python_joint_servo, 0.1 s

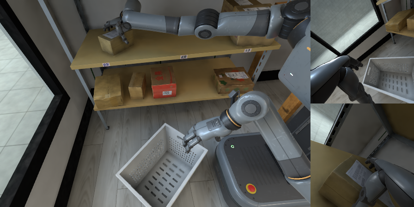R joints 69 39 -5 21 4 -50 33, 776 -596 782, 19 -16 -97, 71 -65 25, 96, tips 17 -35 108, 32 131 106, 6 127 111, -20 129 105. L joints 11 16 -49 130 -11 -102 51, 434 35 648, 0 0 -100, -100 0 0, 96, tips 17 13 122, 29 -106 123, 6 -107 125, -18 -107 121. Torso joints 388. Camera 589 321 1176, 0 -68 -73, -100 7 -7
right.servo_j([1.205, 0.680, -0.096, 0.358, 0.069, -0.876, 0.579])
right.gripper.move(0.096)
right.move_thumb(0.017, -0.035, 0.108)
right.move_index(0.032, 0.131, 0.106)
right.move_middle(0.006, 0.127, 0.111)
right.move_ring(-0.020, 0.129, 0.105)
left.servo_j([0.190, 0.286, -0.853, 2.265, -0.195, -1.772, 0.889])
left.gripper.move(0.096)
left.move_thumb(0.017, 0.013, 0.122)
left.move_index(0.029, -0.106, 0.123)
left.move_middle(0.006, -0.107, 0.125)
left.move_ring(-0.018, -0.107, 0.121)
torso.move(0.388)

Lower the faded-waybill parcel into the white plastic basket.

right.move_thumb(0.017, -0.038, 0.105)
right.move_index(0.032, 0.130, 0.106)
right.move_middle(0.006, 0.131, 0.107)
right.move_ring(-0.020, 0.130, 0.104)
